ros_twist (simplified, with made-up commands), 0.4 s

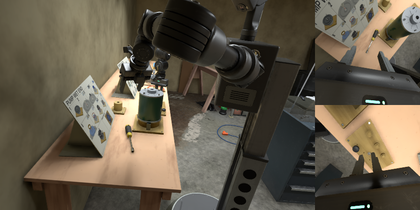R 493 -259 112, -1 0 -100, 100 -9 -1, 22. L 476 284 318, 35 -35 -87, -71 -71 0, 65. Base. Camera 179 981 575, 23 -89 -39, -95 -29 10

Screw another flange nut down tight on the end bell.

right_twist: {linear: {x: -0.005, y: -0.087, z: -0.108}, angular: {x: 0.00, y: -0.01, z: 0.65}}
right_gripper: {position: 0.022}
left_twist: {linear: {x: 0.000, y: 0.000, z: 0.000}, angular: {x: 0.00, y: 0.00, z: 0.00}}
left_gripper: {position: 0.065}
cmd_vel: {linear: {x: 0.000, y: 0.000}, angular: {z: 0.000}}
